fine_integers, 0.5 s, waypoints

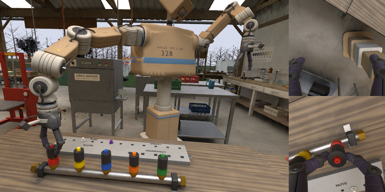R 282 -660 953, 0 0 -100, -79 -62 0, 27, tips 0 -22 145, 0 22 146. L 303 358 1261, 0 0 -100, 0 -100 0, 126, tips 0 75 146, 0 -74 147. Base. Camera 848 -580 1275, -87 44 -23, 44 90 4
28199,-66047,95284,-28223,13776,-25,2720,0,-2180,14541,0,2200,14600,30330,35844,126098,-31414,-7,29,12610,0,7457,14601,0,-7409,14653,0,0,0

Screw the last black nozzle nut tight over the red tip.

28177,-66193,95260,-16426,26764,18,1271,0,797,13032,0,-1916,12279,30313,35859,126099,-31427,-6,17,12610,0,7458,14601,0,-7410,14652,4,13,0
